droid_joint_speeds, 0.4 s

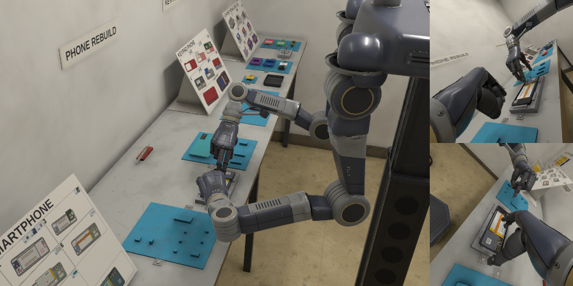R joints -7 13 3 89 37 -94 -83, 419 -69 66, 7 2 -100, 0 100 2, 91, tips 16 -8 123, 22 105 124, 5 90 126, -10 40 66, -21 39 60. L joints 15 -4 9 82 86 -85 -102, 410 109 92, 35 -65 -68, -32 59 -74, 0, tips 21 -44 80, 17 -48 124, 6 -43 74, -10 -40 66, -22 -39 60. Torso joints 689. Base. Camera 120 1131 849, 24 -84 -49, -96 -28 2

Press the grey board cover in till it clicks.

[0.01, 0.00, 0.01, 0.00, 0.00, 0.00, 0.01, 0.00, -0.003, 0.006, 0.001, 0.002, -0.006, 0.001, 0.001, 0.003, -0.001, 0.000, 0.000, 0.000, 0.000, 0.000, 0.000, 0.00, 0.00, 0.00, 0.00, 0.00, 0.00, 0.00, 1.00, 0.000, 0.000, 0.000, 0.000, 0.000, 0.000, 0.000, 0.000, 0.000, 0.000, 0.000, 0.000, 0.000, 0.000, 0.000, 0.000, 0.000, 0.000, 0.000]
